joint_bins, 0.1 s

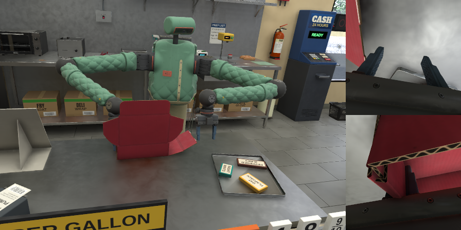R joints 92 51 -103 103 69 -57 45, 871 -251 824, 45 12 -88, -25 97 0, 9. L joints 84 48 -87 113 73 -88 80, 759 192 858, 21 5 -98, -26 97 0, 74. Torso joints 559. Base. Camera 1923 1 1445, -93 1 -38, -2 100 6

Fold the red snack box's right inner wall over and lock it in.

128 128 128 127 128 128 128 12 128 128 128 128 128 128 128 172 128 128 128 128
